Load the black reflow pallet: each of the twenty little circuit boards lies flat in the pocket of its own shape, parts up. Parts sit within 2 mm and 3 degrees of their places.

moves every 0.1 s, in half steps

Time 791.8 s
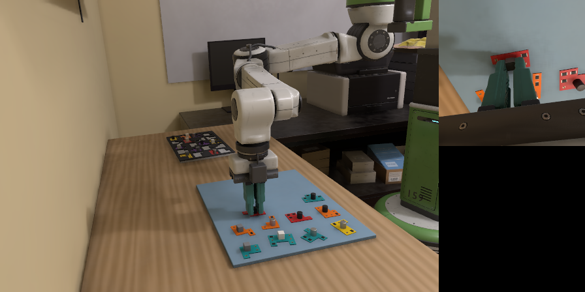C519 R512600423500600500598500519011e519529508

hold
R502496502500500500496
R502478502
R499460504500498500500
R493458515500494500500
R488468535500490500500
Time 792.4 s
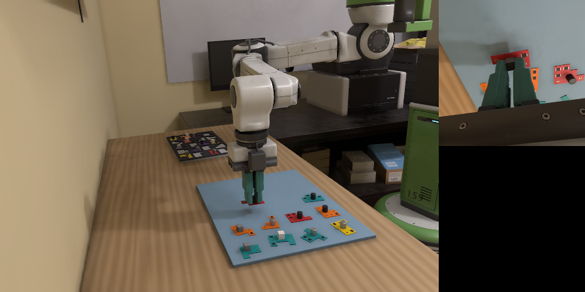C519 R511593426500600500598500522011e519526510

R481478564500480500500e490484561
R473484587500472500500e490480584
R469490598500468500500
R469492600500464500500
R469496600500462500500
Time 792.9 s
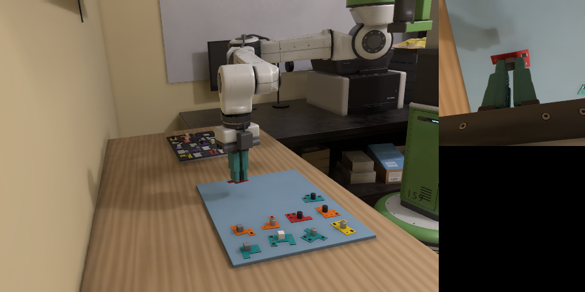C519 R504590449500600500588501548011e517523531

R467496598500464500500e509488591
R469498598502464500500e514486587
R469498598502464500500e517488582
R469498598500462498500e521494581
R469500598500462498500e524494577
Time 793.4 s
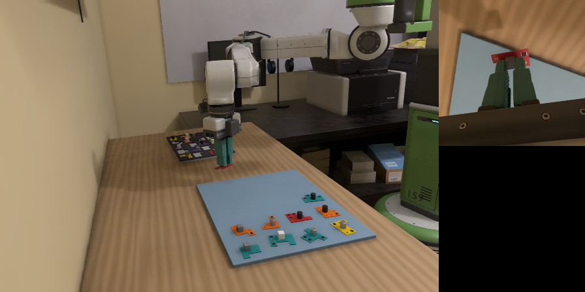C519 R496590474500600500567500574011e521521554

R469500598500462500500e526492573
R469502598502464500500e529494570
R467498600502464500500e531492568
R467500600500464500500e534494566
R469500598500462500500e534496562
